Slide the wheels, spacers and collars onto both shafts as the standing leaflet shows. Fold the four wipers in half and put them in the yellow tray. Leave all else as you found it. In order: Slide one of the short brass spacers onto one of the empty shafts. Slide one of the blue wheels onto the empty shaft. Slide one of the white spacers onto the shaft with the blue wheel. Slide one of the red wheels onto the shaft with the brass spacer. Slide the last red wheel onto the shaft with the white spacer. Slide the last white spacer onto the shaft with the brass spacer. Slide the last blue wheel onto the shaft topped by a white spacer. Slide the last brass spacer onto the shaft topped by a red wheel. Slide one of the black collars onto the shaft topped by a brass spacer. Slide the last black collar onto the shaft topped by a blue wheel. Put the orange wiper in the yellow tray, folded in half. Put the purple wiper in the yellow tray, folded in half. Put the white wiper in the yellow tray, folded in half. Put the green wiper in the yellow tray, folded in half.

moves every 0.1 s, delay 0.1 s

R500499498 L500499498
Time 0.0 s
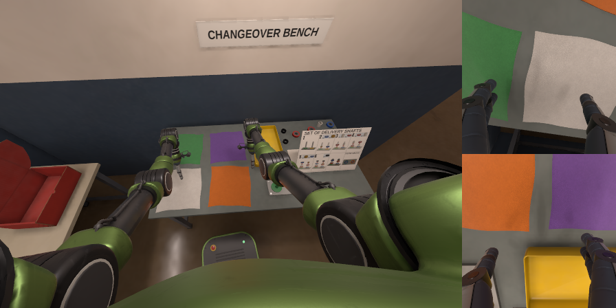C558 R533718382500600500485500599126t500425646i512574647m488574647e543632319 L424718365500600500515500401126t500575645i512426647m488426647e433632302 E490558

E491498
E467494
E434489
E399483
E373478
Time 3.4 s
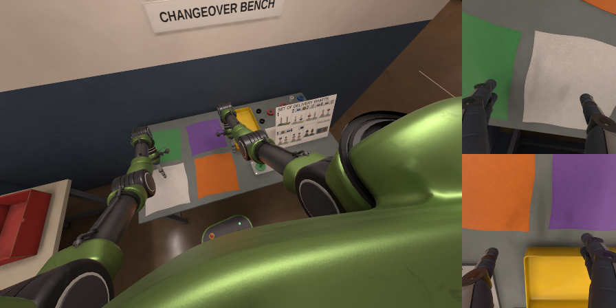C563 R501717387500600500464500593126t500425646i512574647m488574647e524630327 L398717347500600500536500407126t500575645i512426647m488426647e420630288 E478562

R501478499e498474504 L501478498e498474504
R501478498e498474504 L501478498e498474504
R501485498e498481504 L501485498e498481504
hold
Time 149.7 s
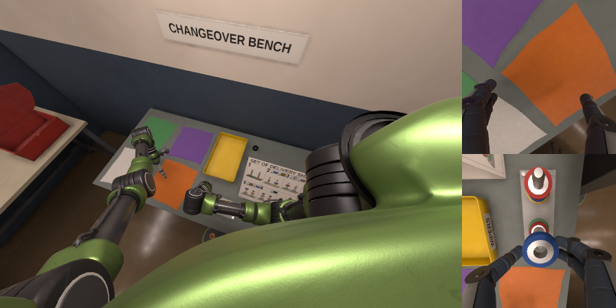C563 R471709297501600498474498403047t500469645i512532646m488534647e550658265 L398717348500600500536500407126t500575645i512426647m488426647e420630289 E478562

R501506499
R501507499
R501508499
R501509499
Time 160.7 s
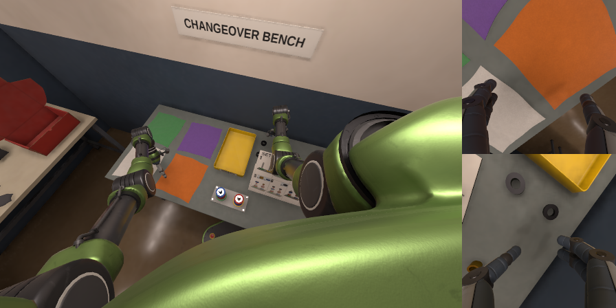C563 R578719390504598518476484596056t500463645i512537647m488536647e556644313 L398717347500600500536500407126t500575645i512426647m488426647e420631288 E478562

R539510488499521503500
R537510483498521503500
R536511479497521503500
R534511473496521503500
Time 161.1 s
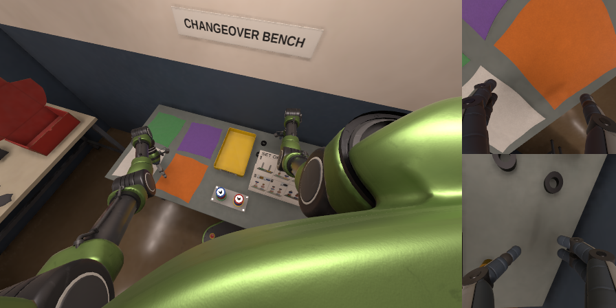C563 R593723386505599515504484599056t500463645i512537647m488536647e565641315 L398717347500600500536500407126t500575645i512426647m488426647e420630288 E478562

R532512468496521503500
R531513463496521503500
R530513460496521503500
R529514457496521503500
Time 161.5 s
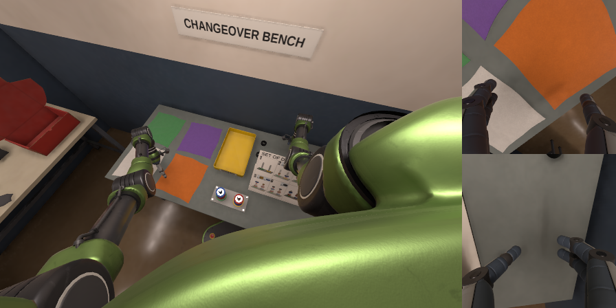C563 R604728375505599509529490595056t500463645i512537647m488536647e571641312 L398717347500600500536500407126t500575645i512426647m488426647e420630288 E478562

R527514456496521503500
R522512461496518503500
R517508470497514502500
R510504481498508501500
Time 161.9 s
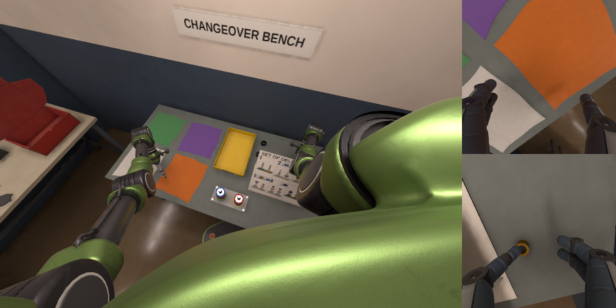C563 R613733361502600504550495586056t500463645i512537647m488536647e576642308 L398717348500600500536500407126t500575645i512426647m488426647e420630288 E478562

R504502490
R500500496500501500500
hold
hold
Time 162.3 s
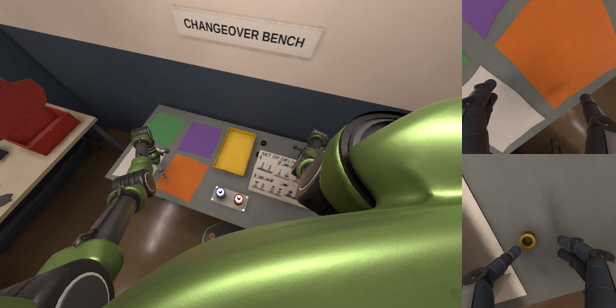C563 R615734358502600503554497584056t500463645i512537647m488536647e576643306 L397717348500600500536500407126t500575645i512426647m488426647e420630288 E478562

hold
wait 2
R498498498
hold
hold
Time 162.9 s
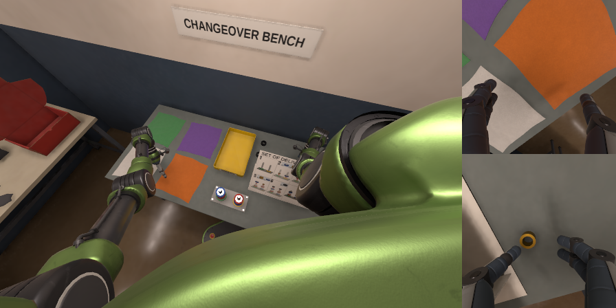C563 R614734358502600503554496584056t500463645i512537647m488536647e576643306 L397717348500600500536500407126t500575645i512426647m488426647e420630288 E478562

hold
hold
R498500497
R497502495499501501500
R495506492
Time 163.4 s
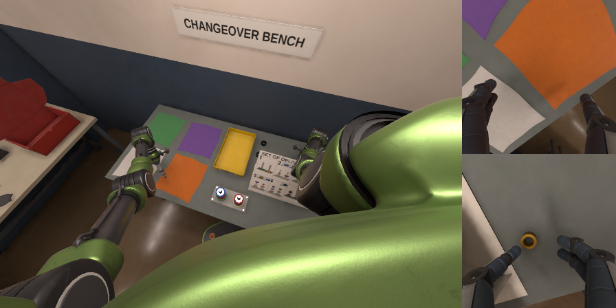C563 R614734357502600503554496584056t500463645i512537647m488536647e576643306 L398717348500600500536500407126t500575645i512426647m488426647e420630288 E478562

R494509491498501501500
R493512491498501501500
R494513492
R496514494499501501500
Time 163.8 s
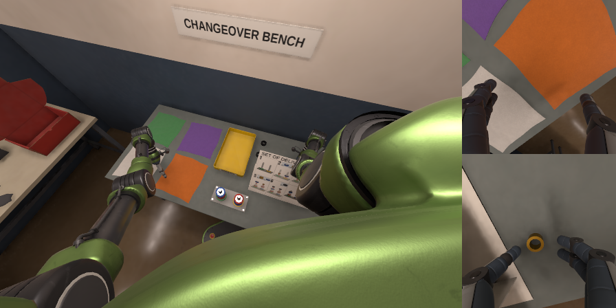C563 R612738355500600500556499583056t500463645i512537647m488536647e576643306 L398717348500600500536500407126t500575645i512426647m488426647e420630288 E478562

R497514495
R498513496
R498509496
R498505497
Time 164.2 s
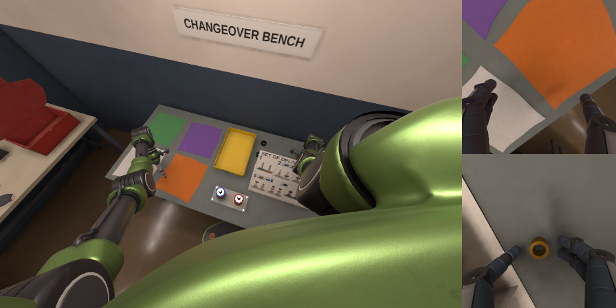C563 R611743354500600500556500583056t500463645i512537647m488536647e578641309 L398717348500600500536500407126t500575645i512426647m488426647e420630288 E478562

hold
hold
hold
Rt500504500i500496500m500496500
Rt500512500i500488500m500488500
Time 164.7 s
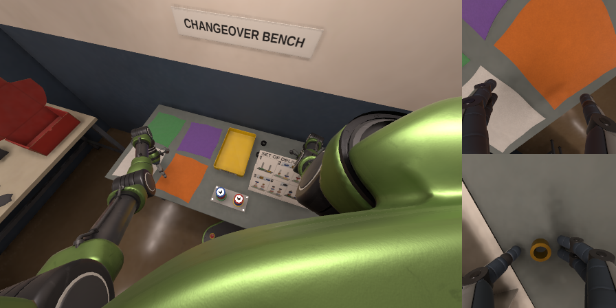C563 R611743354500600500556500583056t500463645i512536647m488536647e578641309 L398717348500600500536500407126t500575645i512426647m488426647e420630288 E478562

Ri500488500
Rt500512500i500487500m500488500
Rt500512500i500487500m500488500
Rt500501500i500498500m500499500
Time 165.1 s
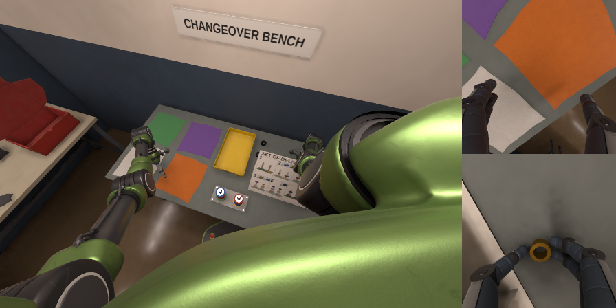C563 R611743354500600500556500583028t500477645i512522647m488523647e578641309 L398717348500600500536500407126t500575645i512426647m488426647e420630288 E478562

Rt500505499i500496499m500496499
Rt500509496i500494497m500492497
Rt500513495i500490496m500489496
Rt500511496m500490497
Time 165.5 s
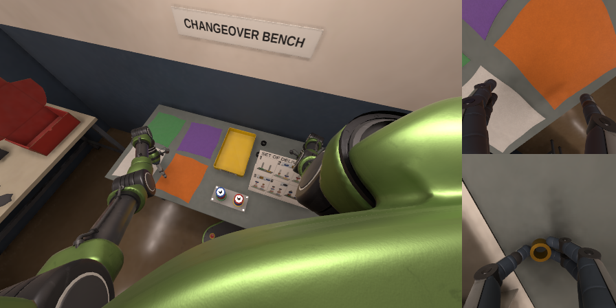C563 R611743353500600500556500583023t500480644i512519646m488522646e578641309 L398717348500600500536500407126t500575645i512426647m488426647e420630288 E478562

Rt500511497m500489497
Rt500509497i500493498m500490497
Rt500507498i500495499m500492498
hold
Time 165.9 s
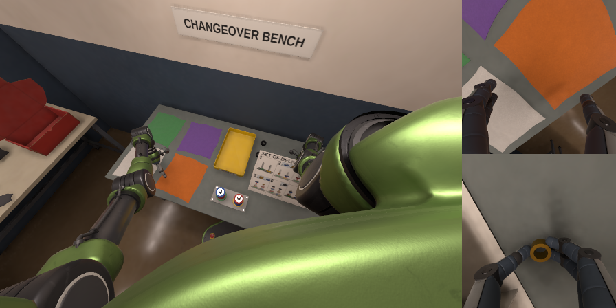C563 R611743354500600500556500583023t500480645i512519646m488521646e578641309 L397717348500600500536500407126t500575645i512426647m488426647e420630288 E478562

hold
R503494502501500499500
R506488506502501499500
R508480513503503498500
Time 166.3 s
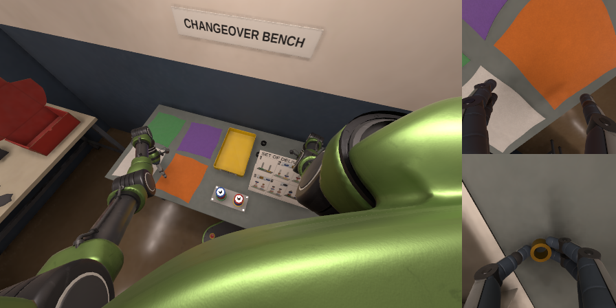C563 R612742354500600501556499583023t500480645i512519646m488522646e578641309 L397717348500600500536500407126t500575645i512426647m488426647e420630288 E478562

R506474520504505498500
R497471530505508498500t500508497i500493498m500491497
R487470539505511499500t500509497i500492498m500490497
R475473543505513500500t500511496i500491497m500488496
